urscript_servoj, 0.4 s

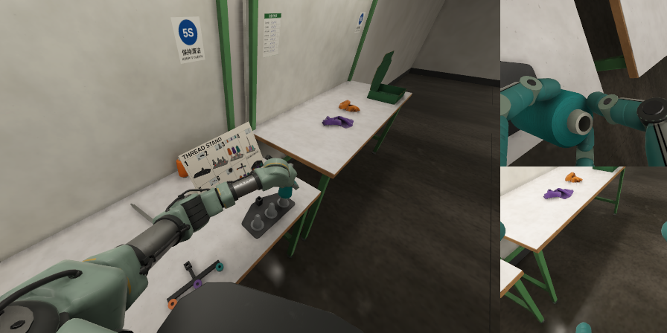R joints 53 108 -47 133 -145 40 -7, 461 -473 491, 94 -3 -34, -20 -86 -47, 142, tips 0 -82 147, 71 41 147, -71 41 147. L joints 55 10 -59 76 41 -74 -118, 705 6 172, 70 -19 -69, 66 -17 73, 34, tips 0 12 144, 29 -15 146, -27 -14 146. Torso joints 439. Base. Head 15 40. Camera 107 19 724, 73 20 -65, 26 -97 0
servoj([0.9191, 1.8924, -0.8153, 2.3228, -2.5260, 0.7066, -0.1219]) # right
rq_move(0) # right
set_thumb([0.000, -0.082, 0.147]) # right
set_index([0.071, 0.041, 0.147]) # right
set_middle([-0.071, 0.041, 0.147]) # right
servoj([0.9542, 0.1811, -1.0335, 1.3190, 0.7221, -1.2901, -2.0532]) # left
rq_move(194) # left
set_thumb([0.000, 0.012, 0.144]) # left
set_index([0.029, -0.015, 0.146]) # left
set_middle([-0.027, -0.014, 0.146]) # left
set_torso([0.439])
set_base([0.000, 0.000, 0.0000])
set_head([0.2593, 0.7038])

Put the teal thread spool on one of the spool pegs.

servoj([0.9129, 0.1666, -1.0680, 1.2272, 0.6425, -1.1560, -2.0804]) # left
rq_move(220) # left
set_thumb([0.000, 0.007, 0.141]) # left
set_index([0.011, -0.010, 0.140]) # left
set_middle([-0.010, -0.010, 0.140]) # left
set_base([0.000, 0.000, -0.0002])
